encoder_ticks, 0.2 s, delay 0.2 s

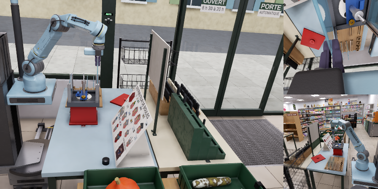R joints 29 32 -21 64 -22 104 11, 489 -370 1165, 0 -1 -100, -100 4 0, 3. Torso joints 501. Base. Camera 423 -1762 1625, 22 88 -42, 98 -20 9
2379,2409,1806,2772,1796,3233,2178,3,501,0,0,2048

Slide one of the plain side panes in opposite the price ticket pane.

2384,2407,1818,2784,1798,3215,2190,0,501,0,0,2048
